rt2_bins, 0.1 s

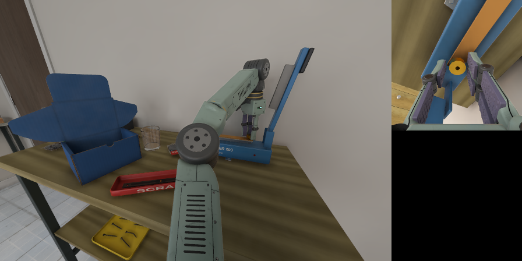R 797 -133 1183, 7 -7 -100, 93 36 4, 34. Base. Camera 248 15 1387, 93 15 -35, 16 -99 0

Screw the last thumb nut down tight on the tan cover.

0 128 128 128 128 129 135 221 128 128 128
